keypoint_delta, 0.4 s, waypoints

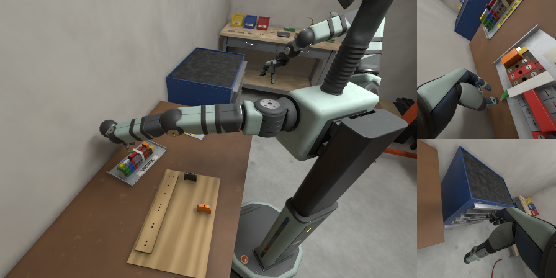R 333 440 972, 0 100 0, -38 0 92, 81, tips 13 -10 103, 18 89 104, 3 89 105, -11 90 102. L -348 667 664, -11 99 0, -11 -1 -99, 9, tips 13 -24 105, 13 -55 106, 5 -36 63, -8 -34 56. Base. Camera 718, 3 68 74, 100 -5 0

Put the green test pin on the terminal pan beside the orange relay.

R500500500 L510535496500501505500500496t500499499i500500500m499500500r500500500
